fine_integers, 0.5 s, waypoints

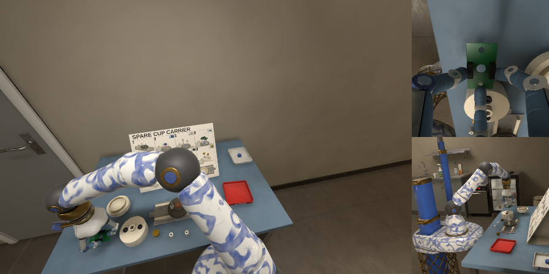R 286 474 72, 0 0 -100, 90 -45 0, 31, tips 0 -27 146, 24 16 146, -13 8 142. Base. Camera 26 139 678, 79 -11 -60, -14 -99 0
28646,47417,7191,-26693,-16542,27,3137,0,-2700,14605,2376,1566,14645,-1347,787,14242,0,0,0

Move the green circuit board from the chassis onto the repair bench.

27426,51285,1732,-26718,-16398,-74,1640,0,-1846,14319,1577,266,14146,-1264,761,14205,7,-20,1
